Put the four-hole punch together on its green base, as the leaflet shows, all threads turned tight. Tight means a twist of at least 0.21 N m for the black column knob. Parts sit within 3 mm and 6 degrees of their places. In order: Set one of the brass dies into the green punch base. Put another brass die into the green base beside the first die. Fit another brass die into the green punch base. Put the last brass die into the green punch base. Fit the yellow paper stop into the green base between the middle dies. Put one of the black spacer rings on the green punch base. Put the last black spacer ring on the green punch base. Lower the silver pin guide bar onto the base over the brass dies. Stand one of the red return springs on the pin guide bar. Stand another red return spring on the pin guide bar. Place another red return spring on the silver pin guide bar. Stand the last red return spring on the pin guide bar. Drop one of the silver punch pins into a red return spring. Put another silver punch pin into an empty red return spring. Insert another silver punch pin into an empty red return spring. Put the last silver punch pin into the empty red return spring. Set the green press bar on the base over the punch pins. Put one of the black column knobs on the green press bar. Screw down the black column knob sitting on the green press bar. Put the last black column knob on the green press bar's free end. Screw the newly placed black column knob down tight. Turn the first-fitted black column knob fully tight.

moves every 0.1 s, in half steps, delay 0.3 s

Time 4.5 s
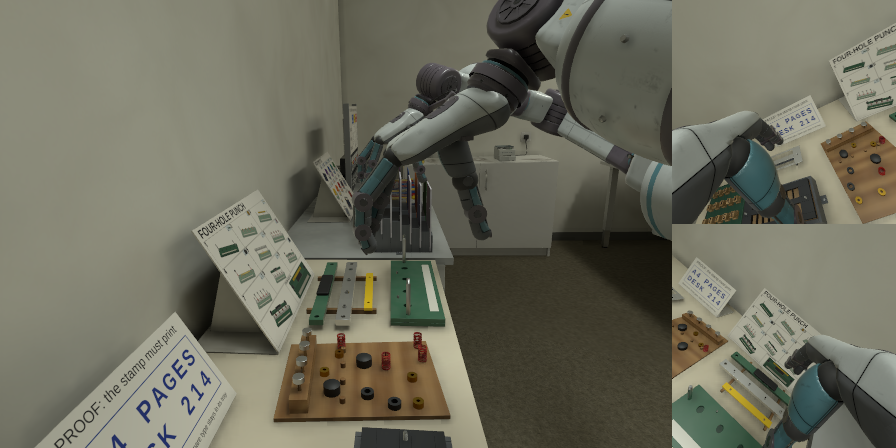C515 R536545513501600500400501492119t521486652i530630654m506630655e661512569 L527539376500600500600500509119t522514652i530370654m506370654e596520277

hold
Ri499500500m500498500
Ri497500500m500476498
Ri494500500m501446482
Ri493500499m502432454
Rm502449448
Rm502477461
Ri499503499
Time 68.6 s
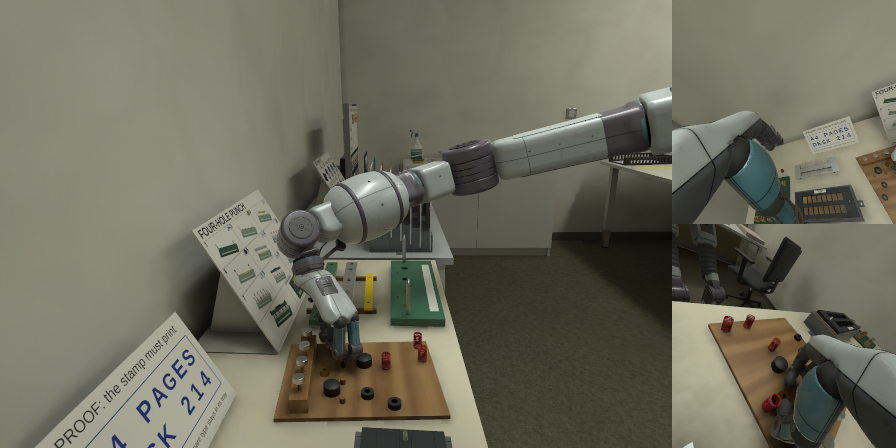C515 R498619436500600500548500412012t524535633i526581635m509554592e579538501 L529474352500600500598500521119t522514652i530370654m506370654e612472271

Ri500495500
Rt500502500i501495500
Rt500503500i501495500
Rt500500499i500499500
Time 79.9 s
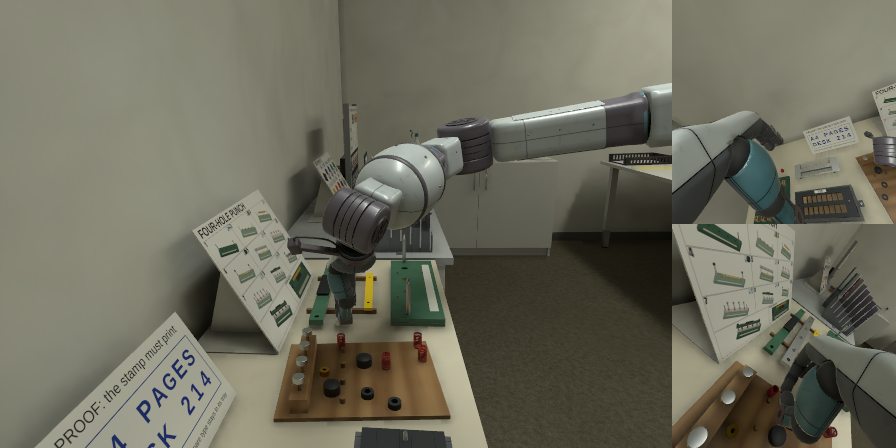C515 R502601437500600496497504600000t524548633i528565635m509554586e574525497 L529474351500600499598500521119t522514652i530370654m506370654e611472271

R479532455499522501500e490524427
R487532476500514503500
R496522493
Rt500501499
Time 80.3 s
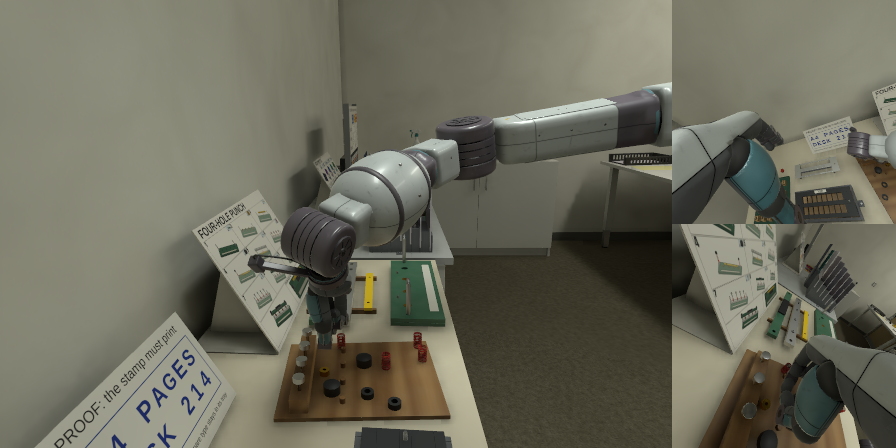C515 R494605422499600495525505597000t524548633i528565635m509554586e568524475 L529474351500600499598500521119t522514652i530370654m506370654e612472271

hold
R500500500
R500504500
R499514501
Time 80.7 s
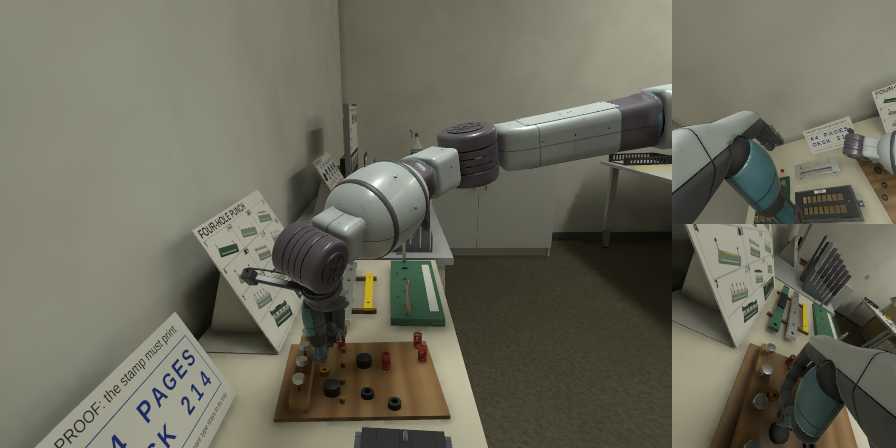C515 R493609420498600496529505596000t524548633i528565635m509554586e568527469 L529474352500600500598500521119t522514652i530370654m506370654e611472271

R500526503
R500532503
R500530503
R499522501
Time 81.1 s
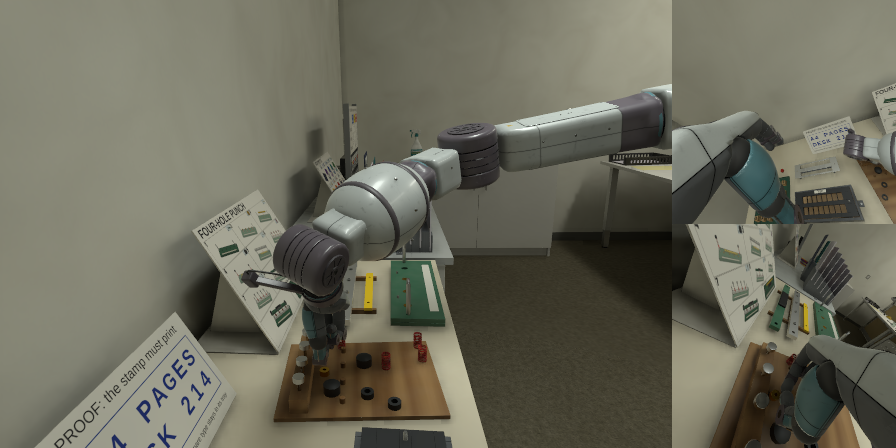C515 R493610420498600495529505596000t524548632i528565635m509554586e568527469 L529474351500600500598500521119t522514652i530370654m506370654e612472271

R500516500
hold
hold
R500500500
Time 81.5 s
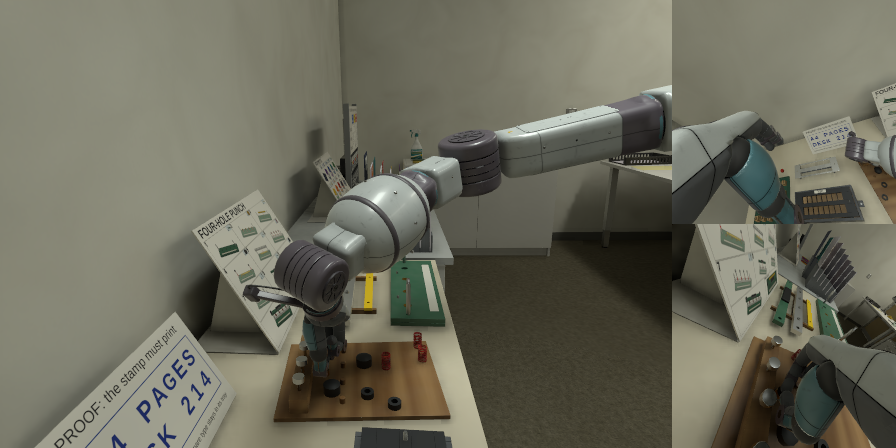C515 R493616421498600495528505596000t524548632i528565635m509554586e568531468 L529474352500600500598500521119t522514652i530370654m506370654e612472271

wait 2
R500502500
R500504500
hold
R500504500
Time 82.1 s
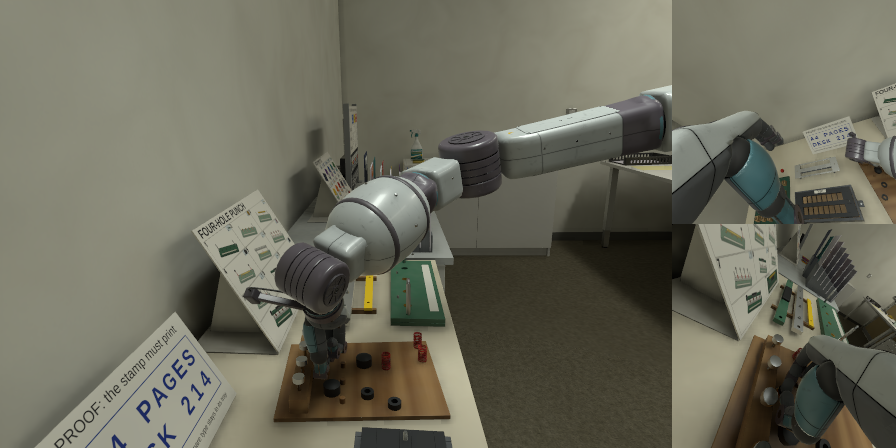C515 R493617421498600495528505596000t524548632i528565635m509554586e569531467 L529474352500600500598500521119t522514652i530370654m506370654e612472271

hold
R500504500
R499506499
R500504500
R500504503
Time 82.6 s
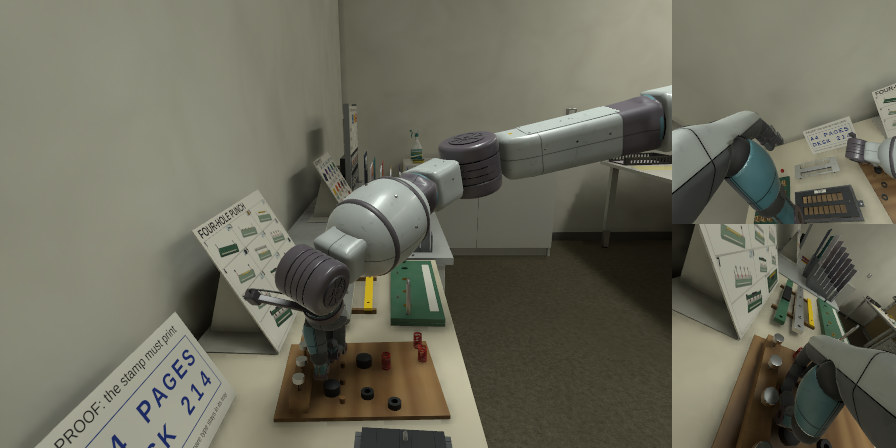C515 R493618421498600495528505596000t524548632i528565635m509554586e569532467 L529474352500600500598500521119t522514652i530370654m506370654e612472271

R499504510
R500504514
R499504516499500499500
R499504516
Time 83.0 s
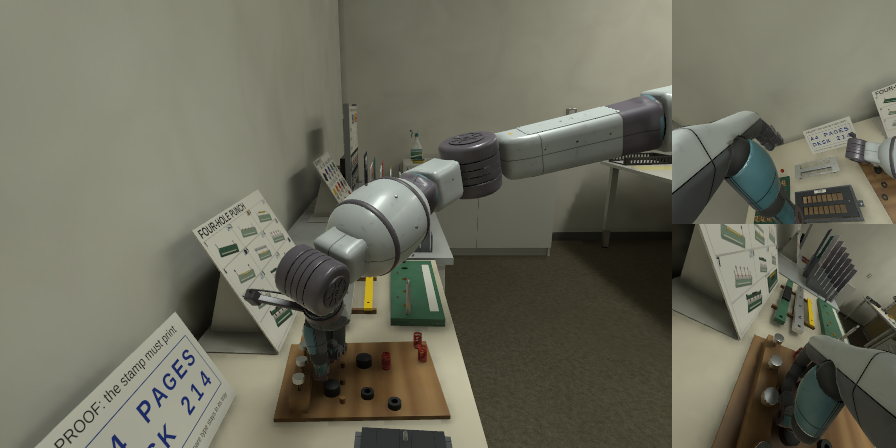C515 R493618421498600496528505596000t524548632i528564634m509554586e569532467 L529474351500600500598500521119t522514652i530370654m506370654e612472271

R499504516t501503499i501498500
R500504514t501506498i501495498m500500499
R499502513t501508497i501493497m500500497
R499502513t502508497m500500496
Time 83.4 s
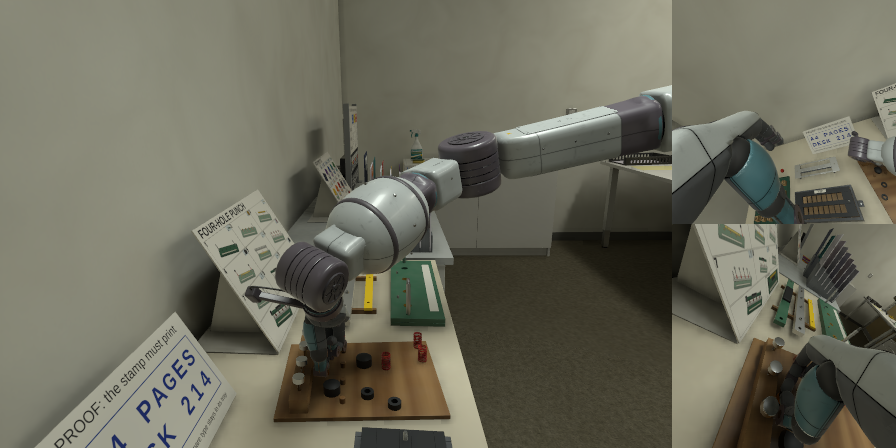C515 R493618424498600495528505596000t524548632i528564634m509554586e569532470 L529474352500600500598500521119t522514652i530370654m506370654e612472271

R499504513
R500504508m500500497
Rm500501497
hold
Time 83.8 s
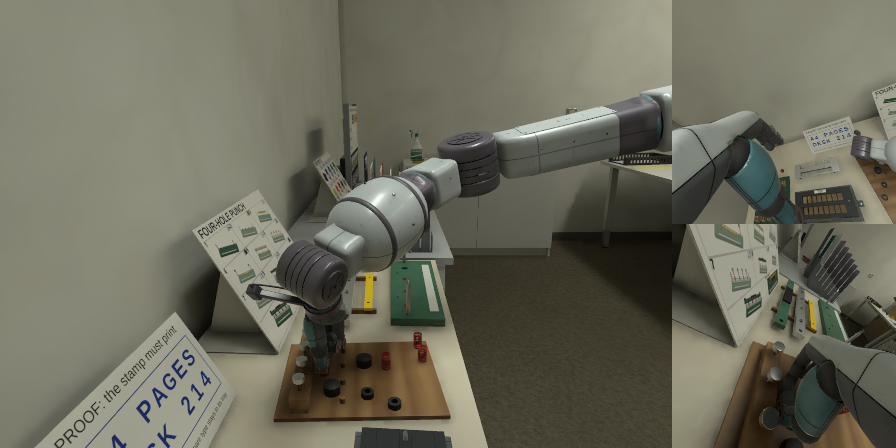C515 R493618426498600495528505596000t524549632i528564635m509554582e569532472 L529474352500600500598500521119t522514652i530370654m506370654e612472271

hold
R500484500
R500466503501498499500
R499456504504488498500t501502498i501500498m500500502
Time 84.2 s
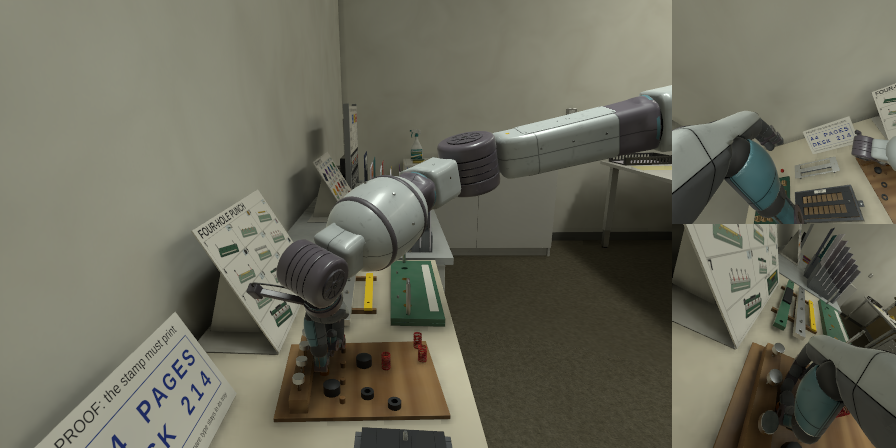C515 R493618427498600495528506596000t524549632i528564635m509555579e569532473 L529474351500600500598500521119t522514652i530370654m506370654e612472271

R500460503504478498500t500492500i499511500m500499509
R500462503507470498500t500485500i498516500m500499507
R500470506507470498500t500485501i498516501m500498510
R499486504506478500500t500491501m500500507e499478513
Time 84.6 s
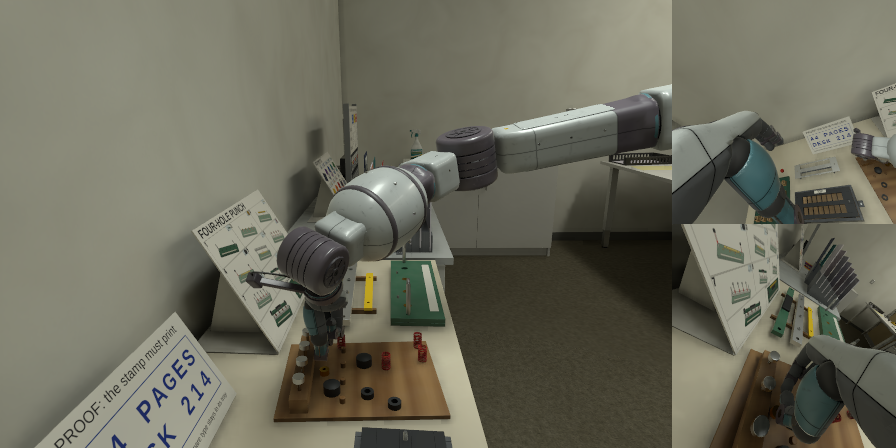C515 R493612428499600497523504597000t524549632i528565634m509555580e569529474 L529474352500600500598500521119t522514652i530370654m506370654e611472271

R499504501503486500500
R500508500
Rt500501500
R500498500500500500500
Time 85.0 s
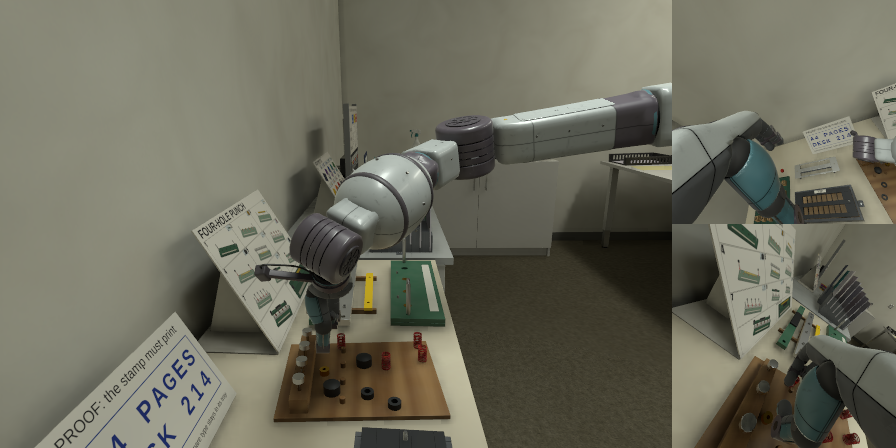C515 R493607429500600501505499600013t524534633i526582635m509554592e569524478 L529474352500600500598500521119t522514652i530370654m506370654e612472271

hold
R500498500
R500488497500502500500
R501476496500506500500
R503478491500514500500
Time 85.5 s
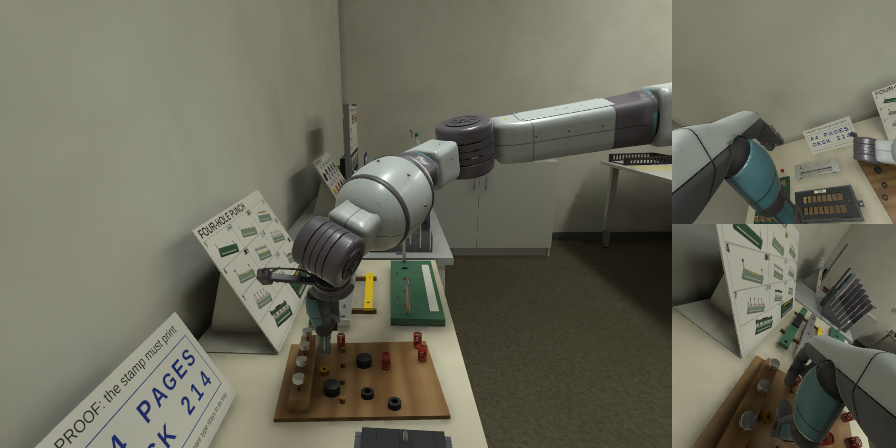C515 R493608429500600501503499600013t524535633i526582635m509554593e569524478 L529474352500600500598500521119t522514652i530370654m506370654e612472271

R505492486500524500500
R505504483500530500500e495500462
R504508484500528500500e494490463
R503514489500520500500e495494470
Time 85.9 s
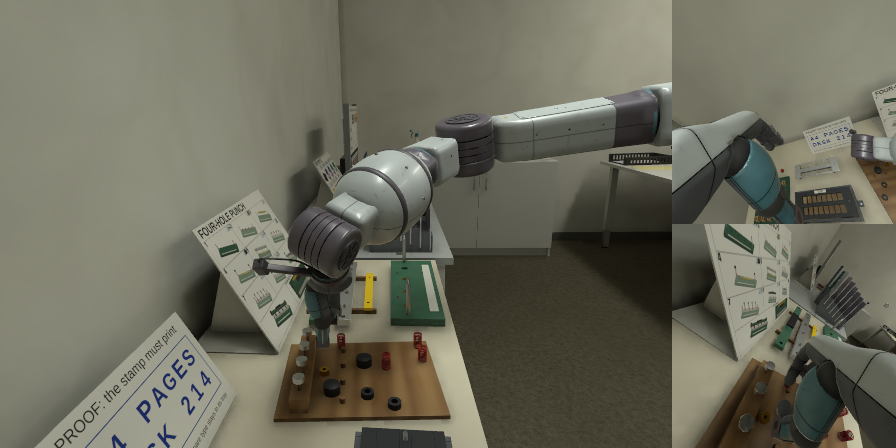C515 R493604428500600501510499599013t524535633i526582635m509554593e569523478 L529474352500600500598500521119t522514652i530370654m506370654e611472271

R503522494500512500500
R501514499
hold
hold
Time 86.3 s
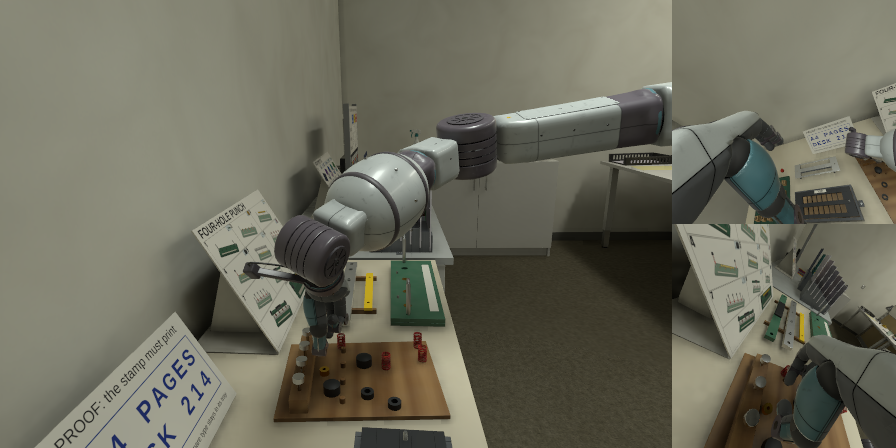C515 R494606424500600501527499596013t524535633i526582635m509554593e567523471 L529474351500600500598500521119t522514652i530370654m506370654e611472271

R500500500
R499504499
R496518496
R494532494500500497500
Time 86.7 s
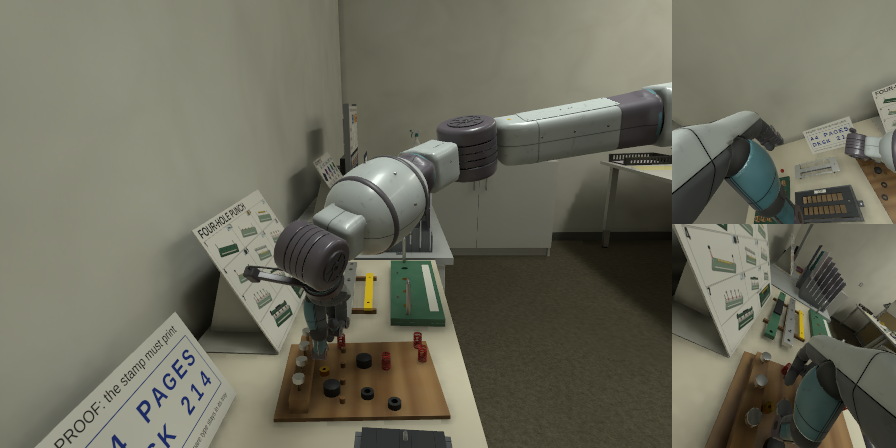C515 R494607425500600501528500596013t524535633i526582635m509554593e567524470 L529474352500600500598500521119t522514652i530370654m506370654e612472271

R496542496
R497542497500500500500
R499534499
R500524500
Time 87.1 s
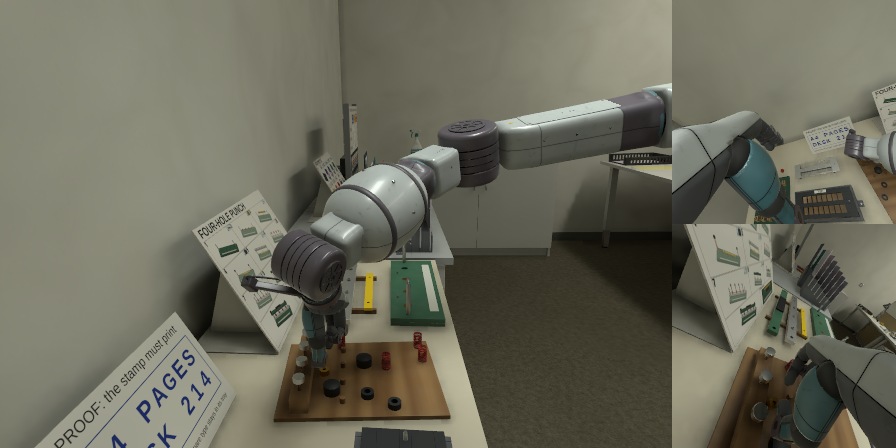C515 R493612424501600500528499596013t524535633i526582635m509554593e568526467 L529474352500600499598500521119t522514652i530370654m506370654e612472271

hold
R500504500
hold
Rt500501500i499498500
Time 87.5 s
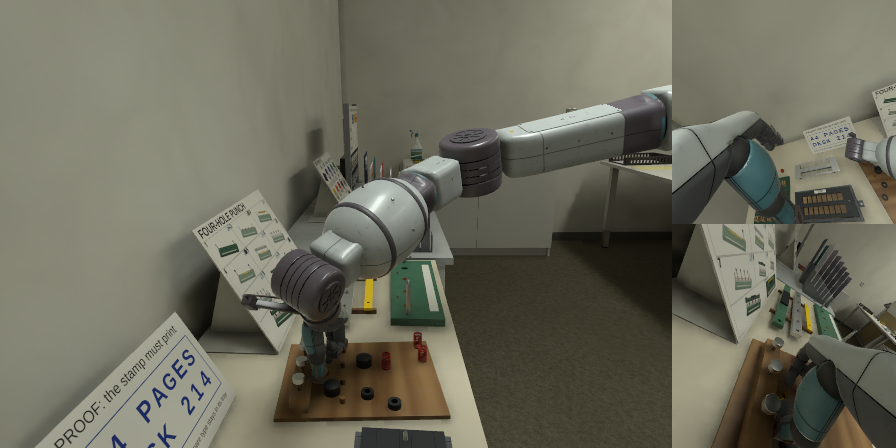C515 R493618423501600501528499596013t524535633i526582635m509554593e568530465 L529474352500600500598500521119t522514652i530370654m506370654e612472271

Rt500504500i500495500
R500500500
Ri500495500
Rt500502500i500495500
Ri501495500
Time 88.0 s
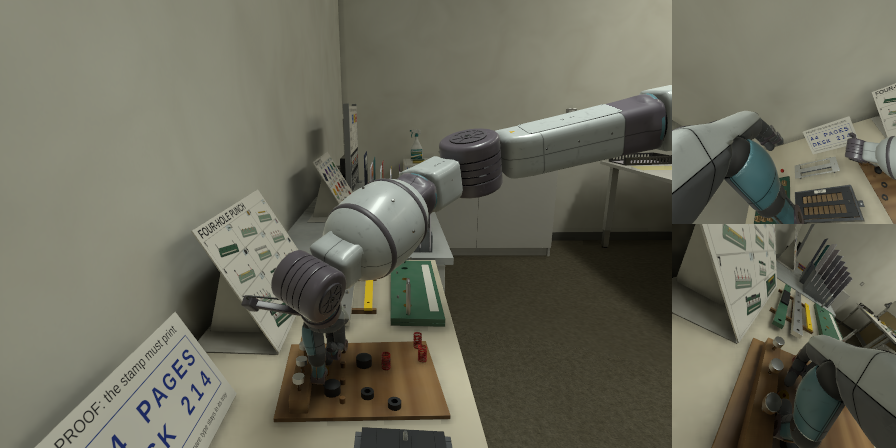C515 R493619423501600500528499596010t524537633i526579635m509554593e568531465 L529474352500600500598500521119t522514652i530370654m506370654e612472271

Rt500502500i501495500
Rt500503500i501495500
Rt500504500i500495500
Rt500502499i500498499m500500499
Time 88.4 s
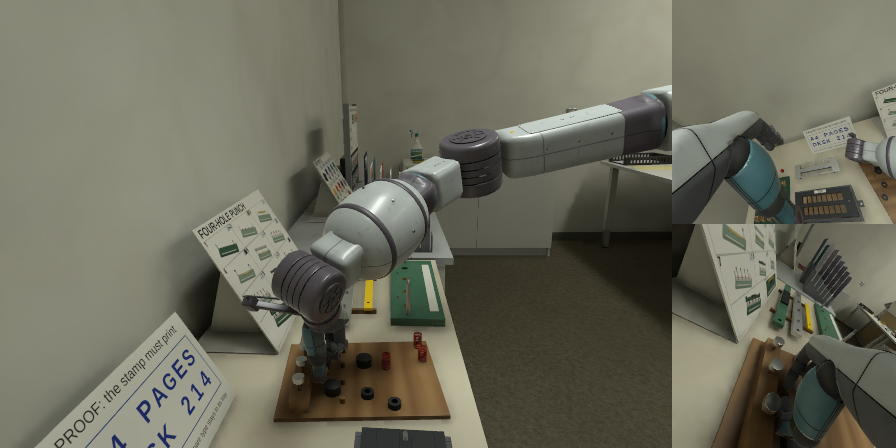C515 R493619423501600500528499596004t524540633i527574635m509554593e568531465 L529474352500600500598500521119t522514652i530370654m506370654e612472271

Rt501503498i501498498m500500497
Ri501498498m500500496
Rt501505498i501495498m500500496
Rm500500496
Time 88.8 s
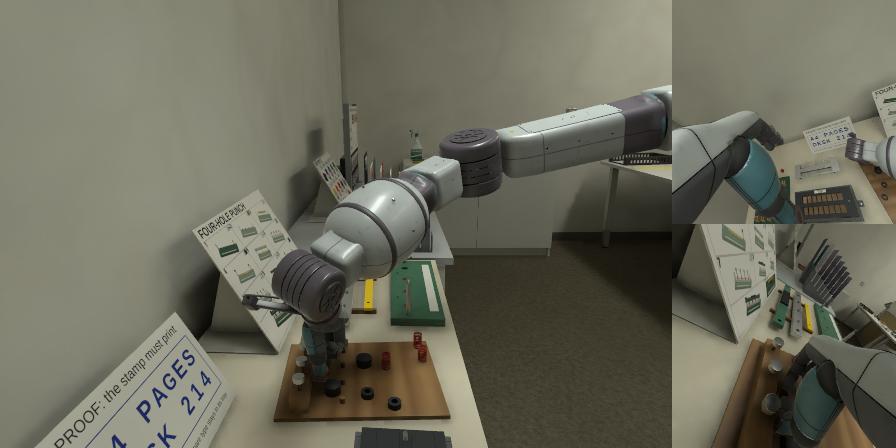C515 R493618423501600500528499596002t524540634i527571636m509554592e568530465 L529474352500600500598500521119t522514652i530370654m506370654e612472271

hold
R500498500t501507498i501494498m500500496
R501480501
R503458508500496500500t501508497i501493497m500500497e496468524
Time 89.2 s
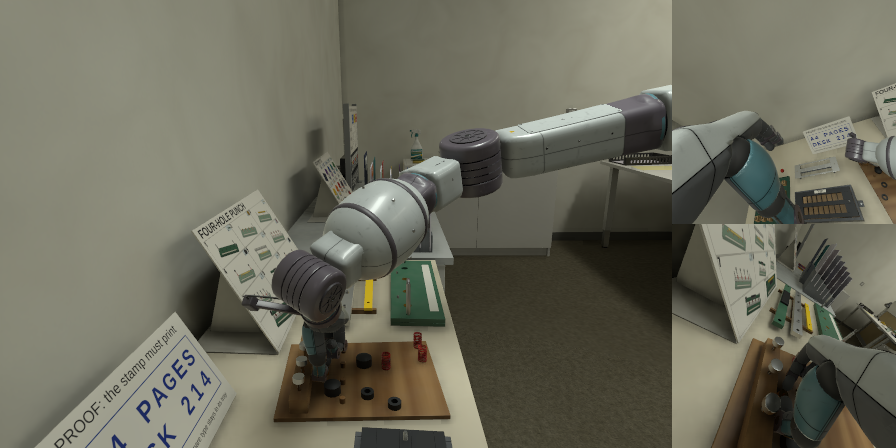C515 R493618423501600501528499596002t524540634i527571635m509554587e568531465 L529474352500600500598500521119t522514652i530370654m506370654e612472271

R513442535500484500500t501508496i501492496m500501497
R527440559500472500500
R533452576500466500500t501509495i501491495m500501497
R534466580499462499500e525456618
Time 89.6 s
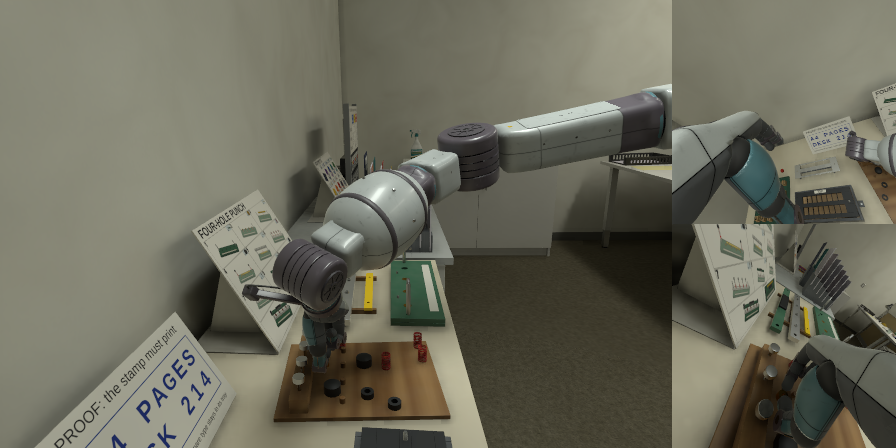C515 R493613425500600501526499597002t524541634i527571636m509555584e568528467 L529474351500600500598500521119t522514652i530370654m506370654e612472271

R536480581499462499500e531462615
R534482580499462499500e538466611
R534486580501462499500t501510496i502491495m500500499e543472605
R533486581500462500500e549472602
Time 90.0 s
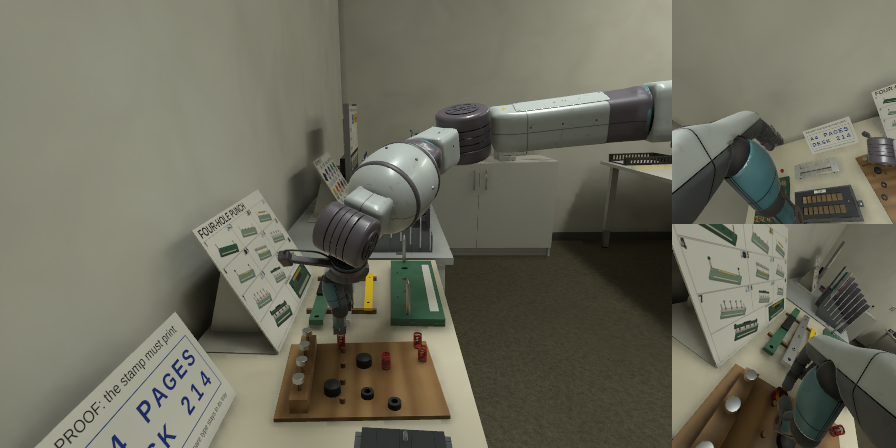C515 R501604440500600500500500600002t524541634i527571636m509556580e571518491 L529474352500600500598500521119t522514652i530370654m506370654e612472271

R536492581499462499500e556476604
R536494581499462499500e561480601
R534494580500462500500e567482598
R534496580500462500500e573484595
